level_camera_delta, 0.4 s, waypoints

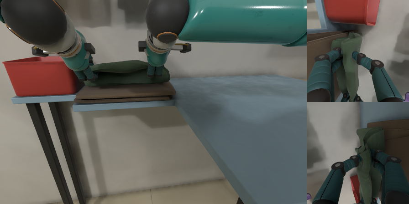R -3 56 477, -11 40 91, 4 92 -39, 4, tips 0 6 142, 12 26 145, -12 27 145. L -191 60 447, -11 39 91, -6 -92 38, 3, tips 0 -7 142, 12 -27 146, -12 -27 146. Base. Head -8 23. Camera 944, 0 39 92, 100 0 0

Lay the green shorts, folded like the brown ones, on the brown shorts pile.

R501507493497500499496t500519486i500481494m500481495 L501507492497501500497t500481486i500520494m500520494 B500500500
